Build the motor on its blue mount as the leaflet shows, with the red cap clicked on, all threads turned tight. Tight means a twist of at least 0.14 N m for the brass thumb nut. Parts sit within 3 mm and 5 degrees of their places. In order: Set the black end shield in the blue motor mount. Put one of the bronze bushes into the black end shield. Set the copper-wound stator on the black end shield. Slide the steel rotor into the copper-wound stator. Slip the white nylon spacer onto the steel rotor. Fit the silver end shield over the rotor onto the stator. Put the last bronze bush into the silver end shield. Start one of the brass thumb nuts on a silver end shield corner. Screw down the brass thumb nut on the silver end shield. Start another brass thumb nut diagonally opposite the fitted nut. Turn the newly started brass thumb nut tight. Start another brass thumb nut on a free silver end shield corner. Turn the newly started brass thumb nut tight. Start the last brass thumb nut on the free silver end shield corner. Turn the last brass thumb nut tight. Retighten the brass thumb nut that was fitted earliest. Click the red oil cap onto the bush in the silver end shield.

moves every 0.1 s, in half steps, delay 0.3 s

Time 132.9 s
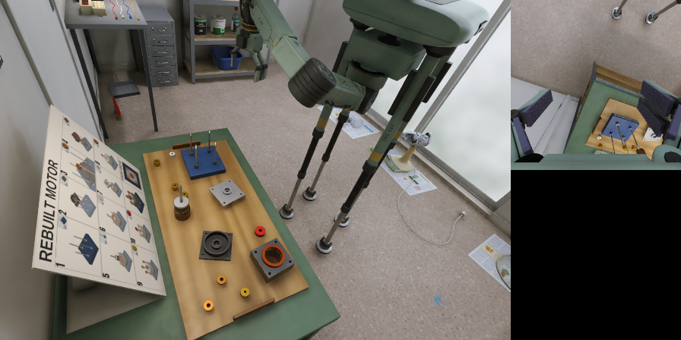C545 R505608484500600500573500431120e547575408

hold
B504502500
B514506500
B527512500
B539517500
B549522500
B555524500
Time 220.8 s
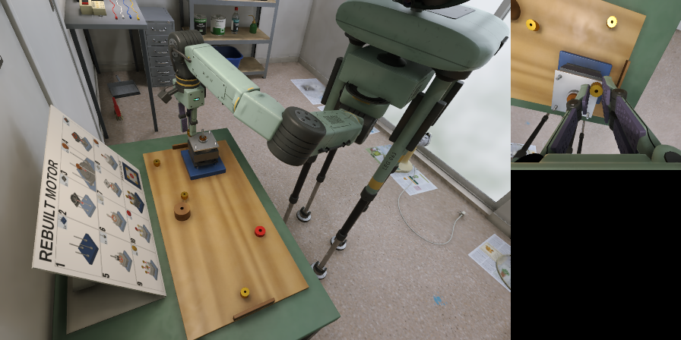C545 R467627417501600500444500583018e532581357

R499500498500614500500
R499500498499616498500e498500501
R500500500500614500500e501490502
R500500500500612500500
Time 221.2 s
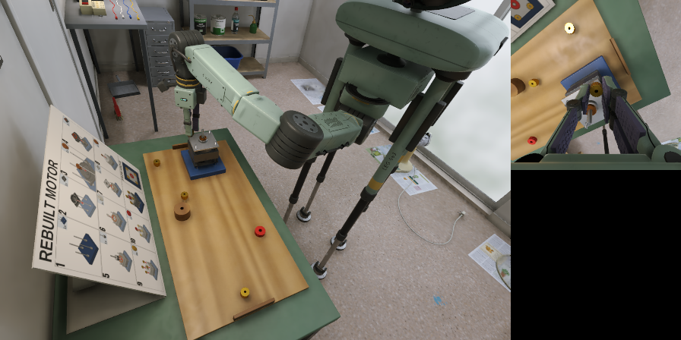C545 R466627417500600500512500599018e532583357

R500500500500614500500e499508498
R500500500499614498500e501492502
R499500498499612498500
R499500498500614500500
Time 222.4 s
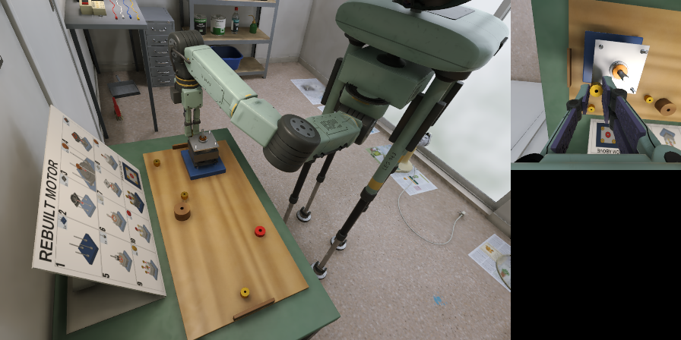C545 R466628418500600501542500409018e531585357

R499500498500568500500
hold
R499498498498504501500
hold
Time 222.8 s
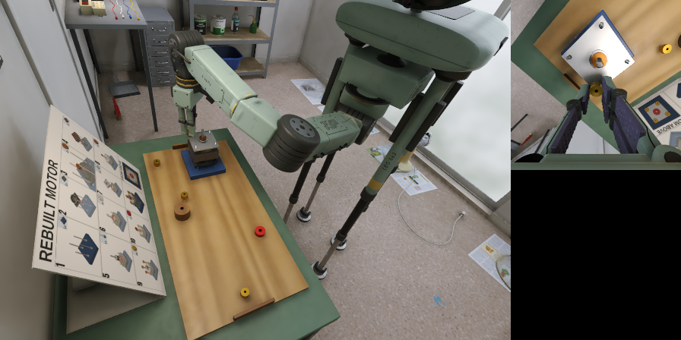C545 R467628418500600500472500404018e531586357

R499498498500496500510
R499498498500474500507
R499500498498448501500
R500500500498416501500
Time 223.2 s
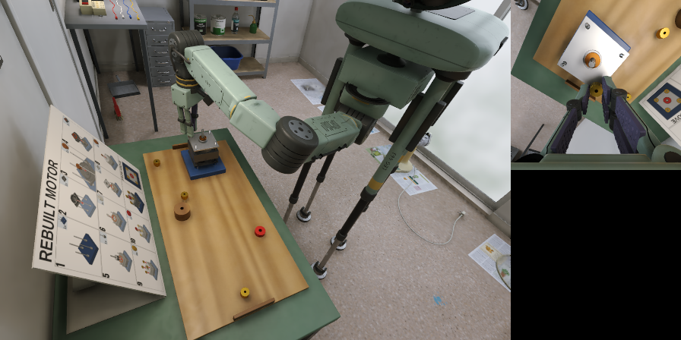C545 R467628418500600500453500412018e530587357

R499500503500390500500
R498500501500378500500
R500500500500380500500
R500500500501378502500
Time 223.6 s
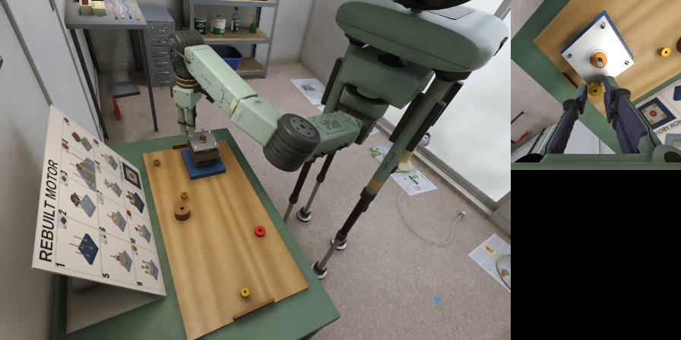C545 R466627417500600500486500401026e531585357

R500500500501376502500
R500500500500378500500
R500500500500376500500
R499498498500378500500e504488502
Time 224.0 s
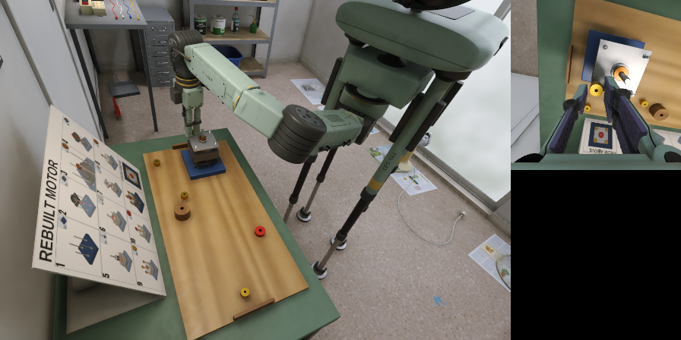C545 R466627418500600500569500427026e533579358

R502500499500378500500e502498499
R500500500500376500500e499506498
R500500500500376500500e500500500
R500500500500378500500e500500500
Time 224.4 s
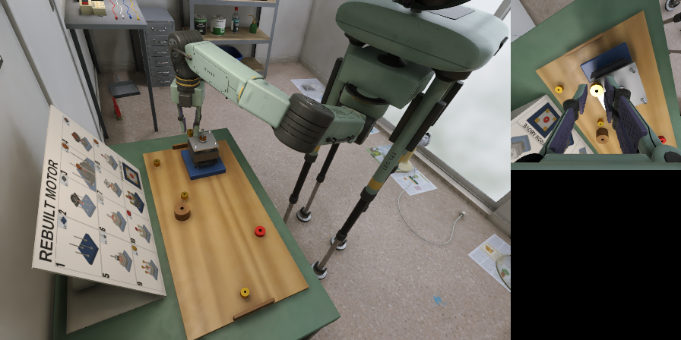C545 R466627418500600500600500508026e534574359

R502500499500378500500e499504498
R500500500500376500500
R500500500500378500500e500500500
R500500500498376501500e500500500
